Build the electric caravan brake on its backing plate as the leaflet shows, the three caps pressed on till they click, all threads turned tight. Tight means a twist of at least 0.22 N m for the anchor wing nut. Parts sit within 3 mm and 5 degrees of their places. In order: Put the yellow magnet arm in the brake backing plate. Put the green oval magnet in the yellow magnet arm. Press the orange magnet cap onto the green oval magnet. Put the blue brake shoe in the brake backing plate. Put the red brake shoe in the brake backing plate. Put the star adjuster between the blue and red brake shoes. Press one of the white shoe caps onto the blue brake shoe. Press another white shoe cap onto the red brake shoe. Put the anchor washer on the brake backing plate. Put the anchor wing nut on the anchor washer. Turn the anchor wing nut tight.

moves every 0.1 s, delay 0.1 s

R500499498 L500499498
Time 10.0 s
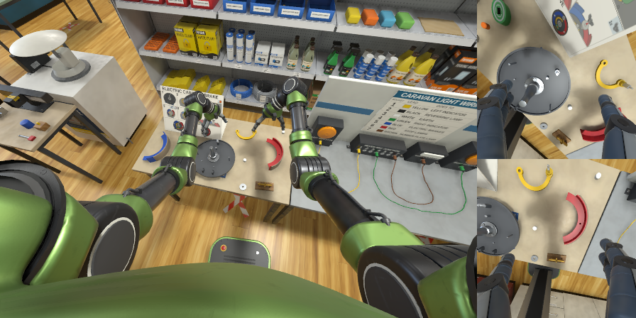C560 R535671393500600500599500512126t500425646i512574647m488574647e553626308 L464691411500600500579500561126t500575645i512426647m488426647e447634313

R505501498 L498499497502501500500
R514504497501501500500 L494499495504502501500
R526511494501502500500 L488499490508504502500
R538517491502503500500 L482498484511506503500
R549527484503503500500 L476496475515509504500
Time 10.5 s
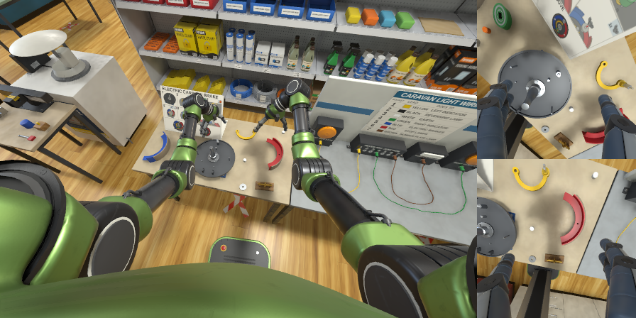C560 R540673392500600501599500511126t500425646i512574647m488574647e555626307 L462691410499600505581498559126t500575645i512426647m488426647e446636310

R558537478505503500500t500501500i500499500m500499500 L470494465519511506500t500499500i500501500m500501500
R562546470506504501500t500509500i500491500m500491500 L465491455523513508500t500491500i500509500m500509500
R562553465507504501500t500512500i500488500m500488500 L462488446526513510500t500488500i500512500m500512500
R560555460508505501500t500511500i500489500m500489500 L462483439527513511500t500489500i500511500m500511500
R558556457509505501500t500510499i500490499m500490499 L463479434527513512500t500489500i500511500m500511500
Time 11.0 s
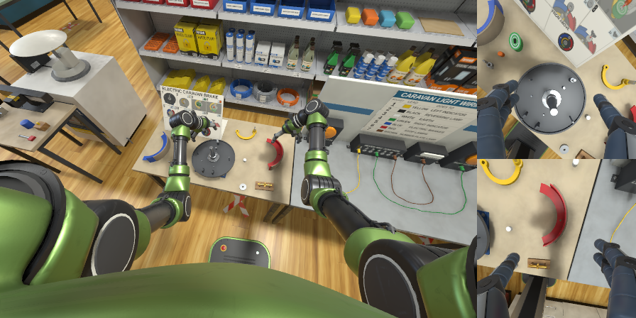C560 R562689384499600508600501506111t500435646i512563647m488563647e564636296 L449689396493594533589491544112t500565646i512436647m488436647e443650287

R556556453509505500500t500511500i500489500m500489500 L465475431526512513500t500489500i500511500m500511500
R554555451509506500500t500511500i500489500m500489500 L468472429525511513500t500489500i500511500m500511500
R550550452509506499500t500512500i500488500m500488500 L473471433523509513500t500489500i500511500m500511500
R543544455508506499500t500511500i500489500m500489500 L479472440520507512500t500498500i500500499m500500499
R535535462507505499500t500511500i500489500m500489500 L485476451516505510500t500492500i500506500m500506500
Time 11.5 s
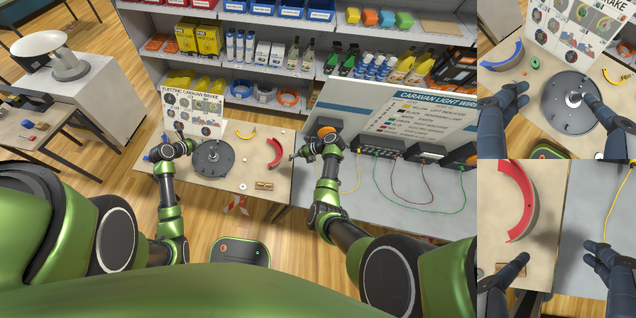C560 R583710367499598520600501499078t500452646i512547647m488547647e569647278 L436679371487575564596494527080t500549646i512452647m488452647e445657252

R526526469505504499500t500511500i500488500m500488500 L489481463512503508500t500497500i500504500m500504500
R517517479504503499500t500511500i500489500m500489500 L493487475508502506500t500496499i500505500m500505500
R509510488t500508499i500494499m500494499 Lt500494499i500505500m500505500
Rt500503500i500497500m500497500 Lt500483498i500513499m500513499
R501501498500500499500t500507498i500494499m500494499 Lt500495500i500504500m500504500
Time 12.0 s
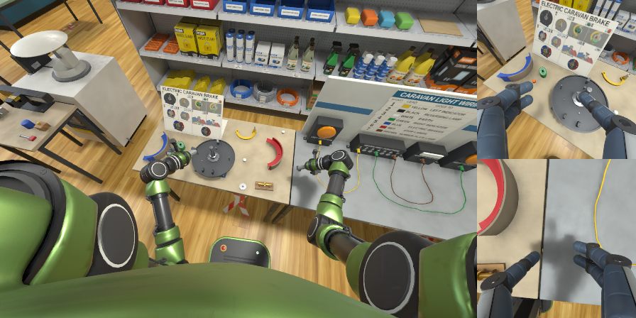C560 R592719358501597526600501494049t500467645i512533646m488533646e569651267 L433672360483565574597500522068t500542645i512457647m488457647e450655234

Rt500515496i500488498m500488498 Lt500505500i500498500m500498500
Rt500504500i500497500m500497500 Li500494500
Rt500495502i500503501m500503501 Lm500496500
Li500498500
Rt500495501 L499499498
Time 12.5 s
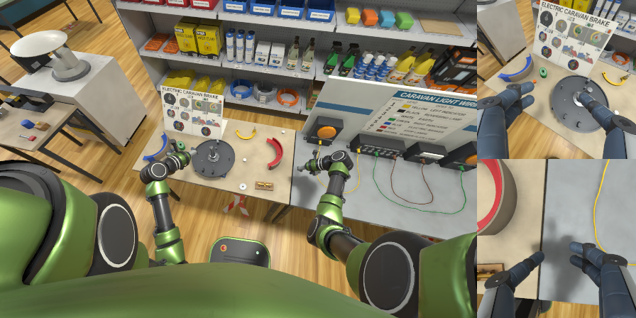C560 R592719357501597526600500495040t500471645i512528646m488528646e569651267 L433672360483564575597500523069t500544645i512458646m488458647e451655233

R499498498
L499499498
hold
hold
R500498499
R500493499
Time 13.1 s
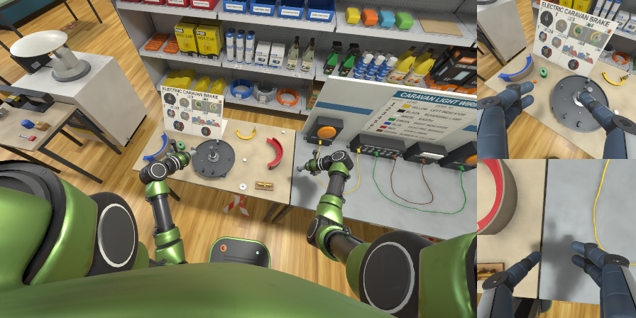C560 R592719357501597526600500495045t500468646i512530647m488530647e569652266 L433672359483564575597500523069t500544645i512457646m488458646e451655233

R500489499
R500495499
R500505498
R500512498
R500514498
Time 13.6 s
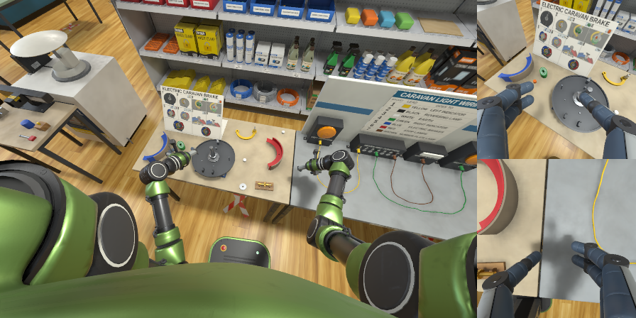C560 R592718357501597526600500495045t500468646i512530647m488530647e569652266 L433672359483564575597500523069t500544645i512457646m488458646e451655233

R500510499
hold
R499502499
hold
hold
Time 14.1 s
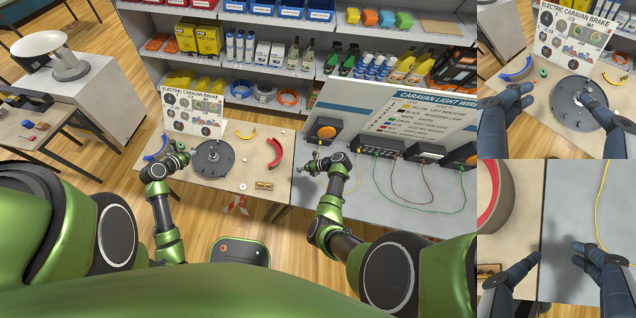C560 R592722357501597526600500495045t500468646i512530647m488530647e569651267 L433672359483564575597500523069t500544645i512457646m488458646e451655233

hold
hold
B505501503
B514504510
B524508517
B533511523
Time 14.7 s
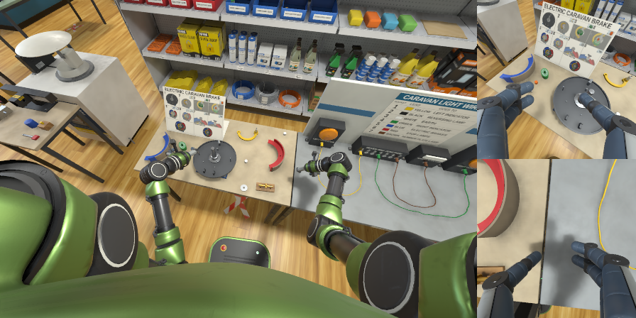C560 R592721358501596526600500495045t500468646i512530647m488530647e569652267 L432671361482564575597500523069t500544645i512457646m488458646e450655235

B542513528
B549515533
B553517536
B556519539
B557519540
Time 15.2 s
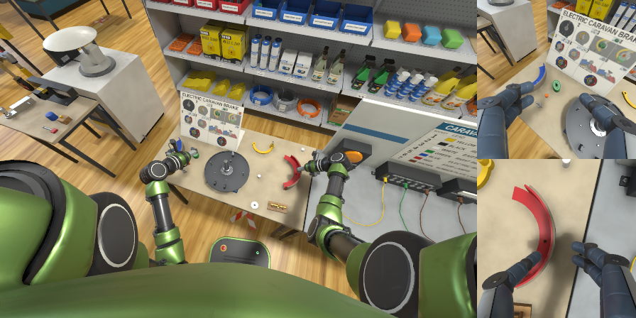C560 R592722357501597526600500495045t500468646i512530647m488530647e569651262 L432672359483564574597500523069t500544645i512457646m488458646e451655231

B556519539
B553518537
B550516535
L499499497 B544514531
B536511525
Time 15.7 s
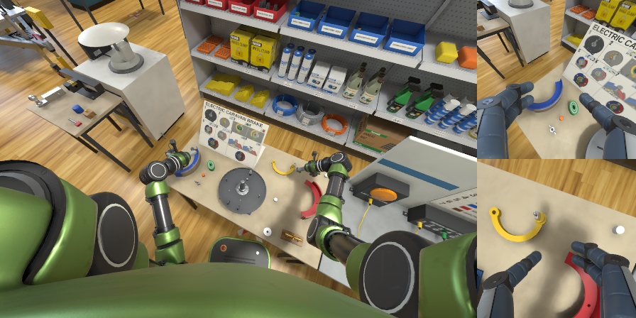C560 R592722356502597526600500495045t500468646i512530647m488530647e570652262 L433672359483564574597500522069t500544645i512457646m488458646e452654230

B527509519
B518505512
B508502506
hold
hold
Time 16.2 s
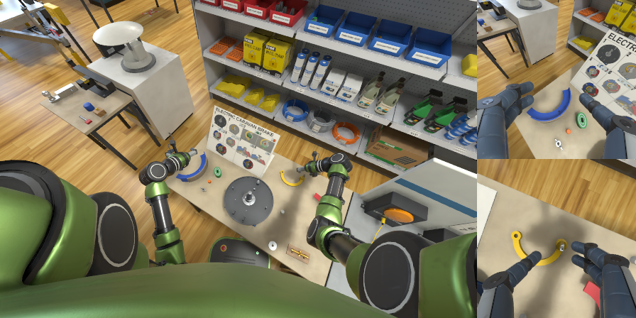C560 R592722356502597526600500495045t500468646i512530647m488530647e569652264 L433672358483565574597500522069t500544645i512457646m488458646e452654231

hold
hold
hold
hold
hold
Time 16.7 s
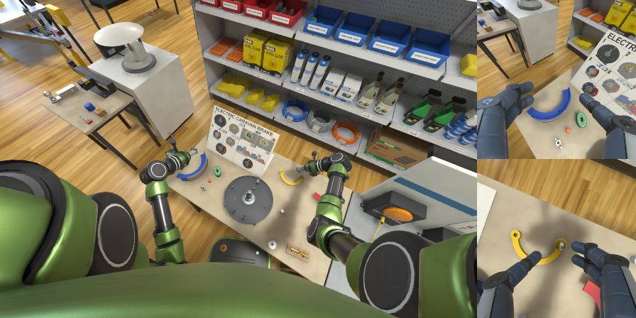C560 R592722357501597526600500495045t500468646i512530647m488530647e569651267 L432672359483564574597500523069t500544645i512457646m488458646e451655233

hold
hold
hold
hold
hold
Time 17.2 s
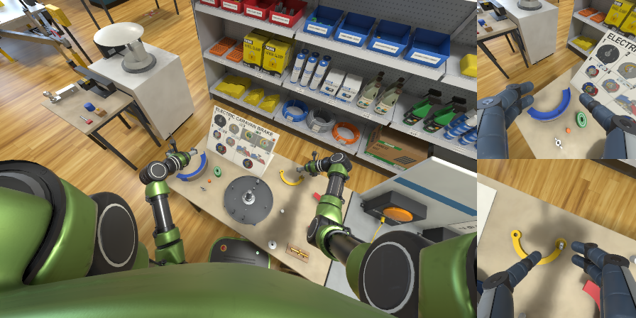C560 R592722357501597526600500495045t500468646i512530647m488530647e569652267 L432672359483564575597500523069t500544645i512457646m488458646e451655233

R502507500
R504515500
R506526500
R506534500500501500500t500505500i500496500m500496500
R504540500i500495500m500495500
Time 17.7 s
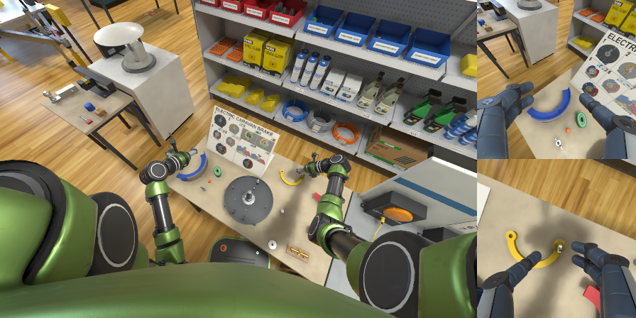C560 R593727357501597526600500495045t500468646i512530647m488530647e570651268 L433672359483564575597500523069t500544645i512457646m488458646e451655233

R502540500t500505500i500495500m500495500
R500534499t500507498i500495499m500495499
R500524499t500503500i500497500m500497500
R500515498t500505500i500495500m500495500
R500507499
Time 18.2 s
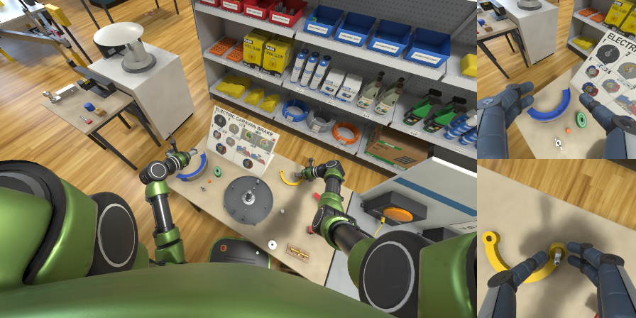C560 R594741357502597526600500494030t500476645i512524646m488524646e573648274 L432672359483564575597500523069t500544645i512457646m488458646e451655233

Rt500504500i500495500m500495500
Rt500505500i500495500m500495500
Ri500495500m500495500
Rt500504500i500495500m500495500
Rt500499500i500495500m500499500
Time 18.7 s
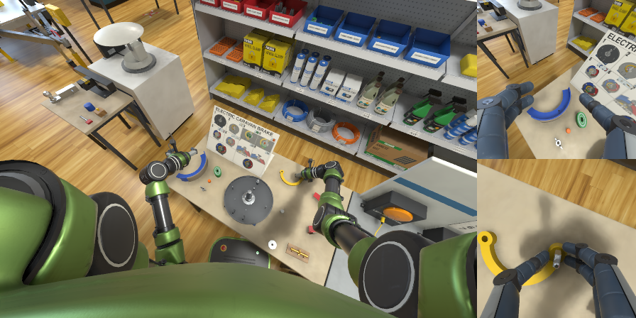C560 R594742357502597526600500494018t500482646i512517647m488518647e574647275 L432672359483564575597500523069t500544645i512457646m488458646e451655233

Rt500507497i500495498m500495498
Rt500517493i500488495m500487495
Rt500520491i500486494m500485494
Ri500487495m500484494
hold
Rt500519492i500486494m500483493
Rm500482493
hold
R499493499
R500485499
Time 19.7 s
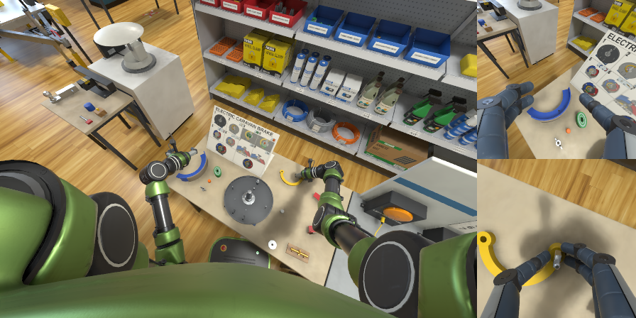C560 R594742357502597526600500494015t500483645i512515646m488517647e574647275 L432672359483564575597500523069t500544645i512457646m488458646e451655233

R500471498501504500500
R501460495501509500500t500518492i500488495m500483493
R503452489501516501500
R505449483501522501500m500485494
R507448477501527501500t500514494i500490496m500485494
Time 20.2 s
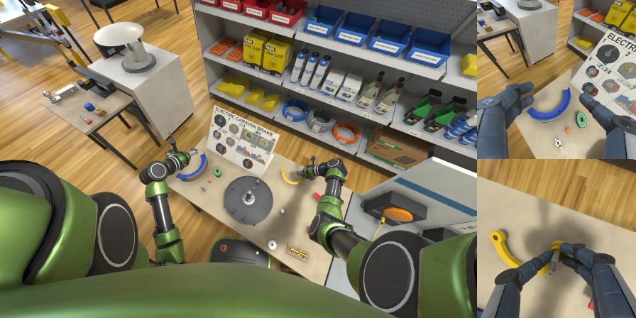C560 R595732356504596526599499486007t500488643i512511644m488514646e570651267 L432672359483564575597500523069t500544645i512457646m488458646e451654233

R509448475501529501500t500515493i500490496m500482492
R509449473501530501500t500517492i500489496m500480491
R510451473501529501500t500517491i500489495m500479489
R510452472501529501500t500515493i500489495m500480491
R511456471501529501500t500512494i500490496m500490496
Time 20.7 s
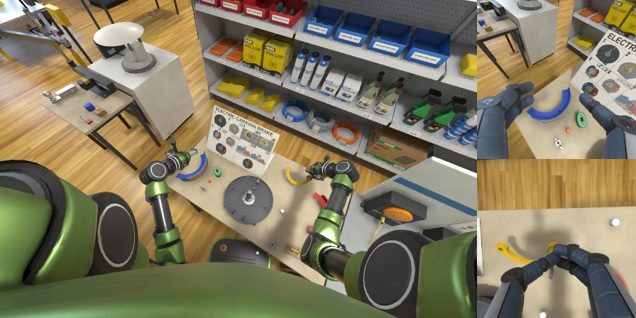C560 R599712348513596524587500451000t500498639i512504642m488503642e562656252 L432672359483564575597500523069t500544645i512457646m488458646e451655233

R511460471500528500500t500488507i500508505m500509506
R508471478500521500500t500493507i500504505m500504505
Rt500495505i500502503m500502503
Rt500501502i500498501m500497501
Rt500505498i500496499m500496499
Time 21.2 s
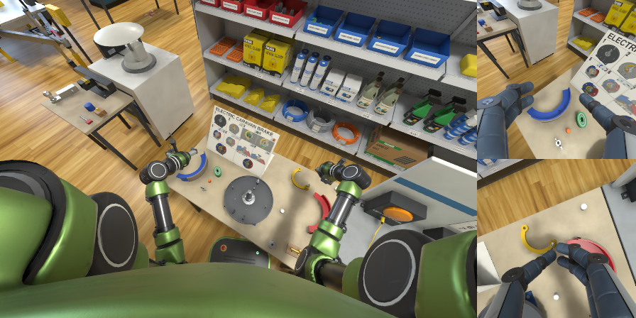C560 R603698338519596519567501425000t500491645i512508646m488507646e557657243 L433672359483564575597500523069t500544645i512457646m488458646e451655234

Rt500515493i500489495m500488495
Rt500523486i500482490m500482490
R500497499t500521486i500483490m500483490
R500491499t500505495i500497497m500497497
R499490500500499500500t500482502i500517502m500516501
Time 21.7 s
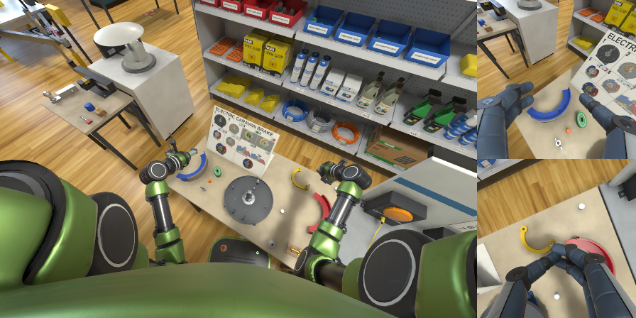C560 R603698338520596519566501424000t500499642i512502644m488502645e556657243 L433672359483564575597500523069t500544645i512457646m488458646e451655233

R496506502500497500500t500473504i500528503m500523502
R493528505499495500500i500525503
R491551508499493500500t500482502i500517501m500519502
R491562509499491500500m500511500
R491561508500492500500i500503500m500506500
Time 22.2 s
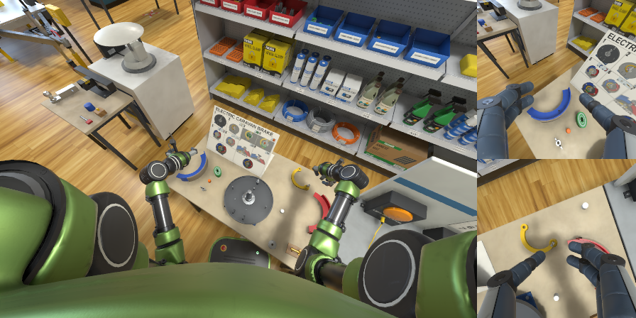C560 R601703339519596519569501427036t500473646i512528647m488525647e557657244 L433672360483564575597500523069t500544645i512457646m488458646e451655234

R493552505500493500500
R494539503500495500500
R496526501
R498514500500498500500
R499506500
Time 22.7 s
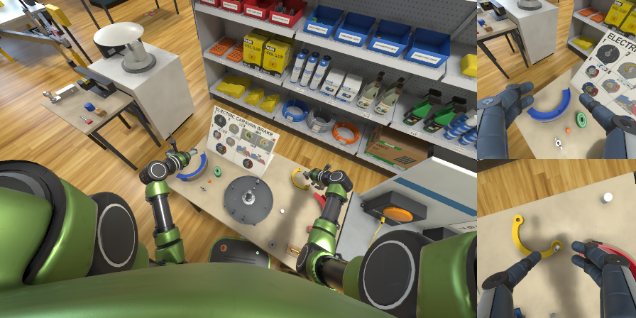C560 R599723342517597519575500434046t500468646i512531647m488530647e558656246 L432672359483564575597500523069t500544645i512457646m488458646e451655233

hold
hold
hold
R499506499
R499513499
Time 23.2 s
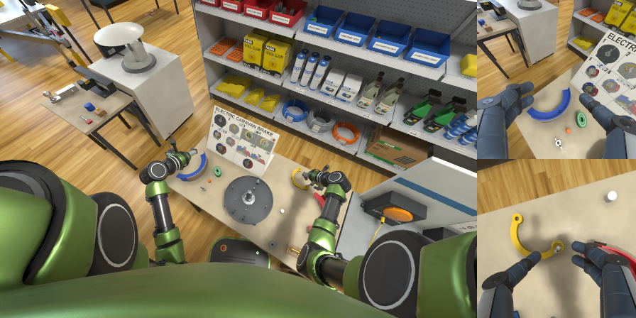C560 R598724342517597520575500434046t500468646i512531647m488530647e558656247 L433672359483564575597500523069t500544645i512457646m488458646e451655233

R499524499
R499531500500499500500t500504500i500495500m500496500
R499536499t500505500i500494500m500495500
R499535499t500505500i500494500m500495500
R499528499t500504499i500497499
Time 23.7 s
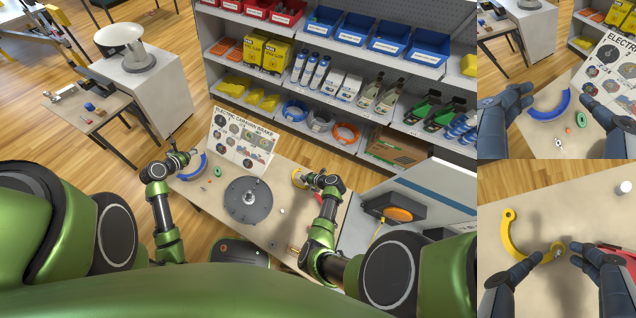C560 R598735342517597519576500435038t500471646i512527647m488527647e560656249 L433672359483564575597500523069t500544645i512457646m488458646e451655233

R500521499t500510497i500492498m500492498
R500513499t500505500i500495500m500495500
Rt500503501m500496501
Rt500502502i500497501m500497501
Rt500504500i500495500m500495500
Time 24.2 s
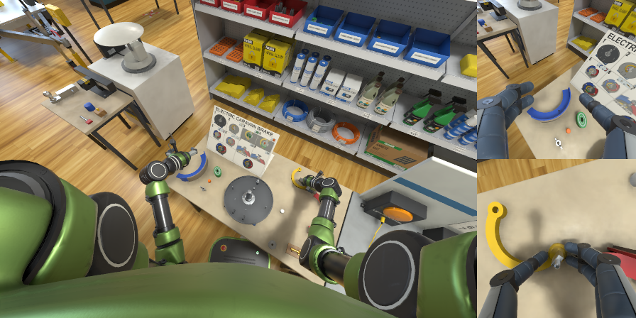C560 R598742342517597519576500435025t500478645i512520647m488521647e561656251 L432672359483564575597500523069t500544645i512457646m488458646e451655233

Rt500505500i500495500m500494500
Rt500505500i500495500m500495500
Rt500499500i500498500m500499500
Rt500510496i500492497m500491497
Rt500520490i500485493m500483493
Rt500527486i500480491m500478490
Rm500477490
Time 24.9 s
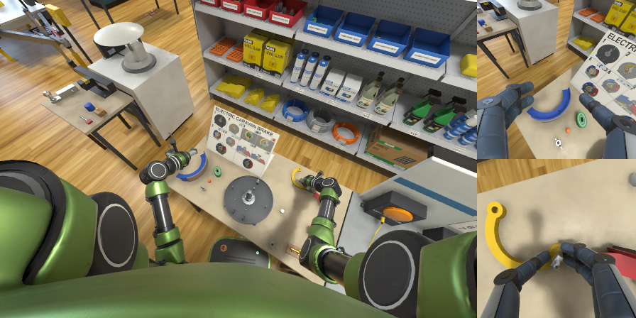C560 R598742342517597519576500435015t500483645i512515646m488518647e561656251 L432672359483564575597500523069t500544645i512457646m488458646e451655233

hold
hold
R499492499m500476489
R500483498
R502466495502503500500
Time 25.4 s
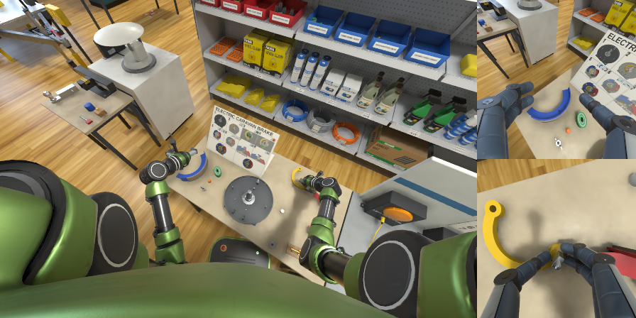C560 R598741342517597519576499435015t500484644i512514646m488518647e561656251 L432672359483564575597500523069t500544645i512457646m488458646e451655233

R505451490502506500500
R510439480502510499500
R515433472503513499500
R519432465503515499500
R521433462503516499500
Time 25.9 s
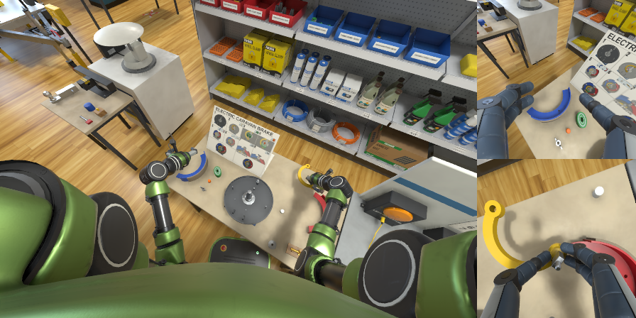C560 R602722336520596519569500427014t500484644i512514646m488518647e556657243 L432672359483564575597500523069t500544645i512457646m488458646e451655233

R522435460503516499500
R523438459503516499500
R523444459503515499500
R522452461502513499500
R517467469502510499500t500524488
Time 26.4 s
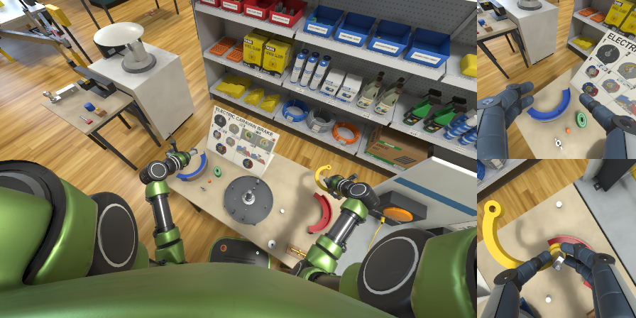C560 R611698321525595518552503415014t500484644i512514646m488518647e549656233 L432672359483564575597500523069t500544645i512457646m488458646e451655233

R512481477501507499500
R507492487
R504497493500503500500
hold
R500499498501501500500
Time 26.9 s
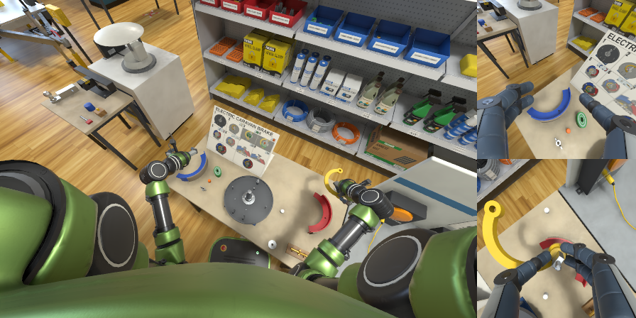C560 R615692314527595517545503411014t500484644i512514646m488518647e546656232 L432672360483564575597500523069t500544645i512457646m488458646e451655234

hold
hold
hold
B500504499
B500510498
